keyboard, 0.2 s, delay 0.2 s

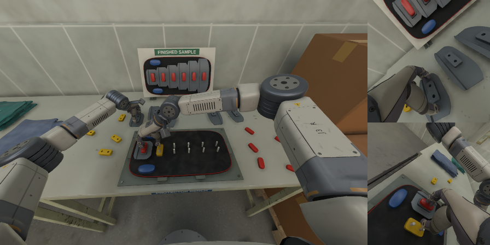R -149 459 332, -1 100 0, -100 -1 -5, 46, tips 15 22 124, 24 84 127, 7 82 128, -10 40 66, -22 39 60. L -293 511 578, 0 100 0, 6 0 -100, 72, tips 15 -3 125, 24 -90 125, 6 -90 125, -10 -40 66, -22 -39 59. Base. Head -4 44. Camera 536, 0 70 72, 100 0 0

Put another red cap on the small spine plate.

R> d48 s5 e2 x9 index 0 -2 0 middle -1 -6 -2 L> f2 x31
